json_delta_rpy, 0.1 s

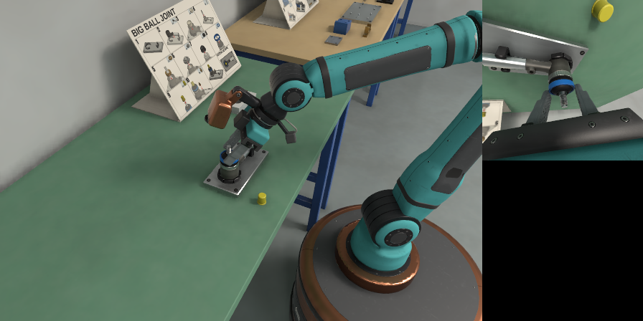R 437 287 912, 48 36 -80, -60 80 0, 46. Camera 12 867 1506, 42 -63 -65, -83 -56 1

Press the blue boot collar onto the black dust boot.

{"arm": {"position": {"x": 0.0, "y": -0.3, "z": -3.0}, "grip": 0.33}}
